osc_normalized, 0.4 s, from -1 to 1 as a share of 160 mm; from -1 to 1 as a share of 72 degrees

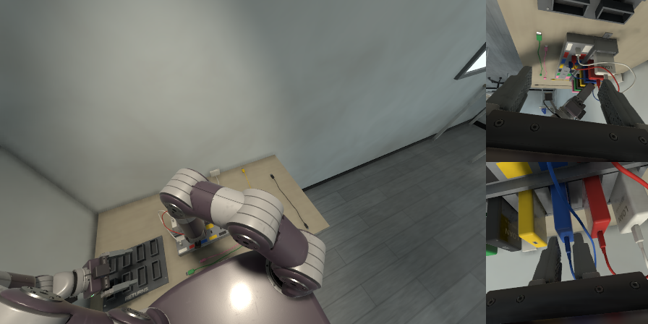R 439 33 131, 68 1 -73, -2 100 0, 21. L 298 281 193, 15 -67 -73, 99 8 13, 94. Base. Camera 14 -28 910, 61 -26 -75, -39 -92 0

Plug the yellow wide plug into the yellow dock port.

[-0.035, -0.136, 0.191, -0.078, -0.006, 0.111, -0.02, -0.003, 0.000, 0.001, 0.000, 0.000, 0.000, -1.00, 0.000, 0.000, 0.000]
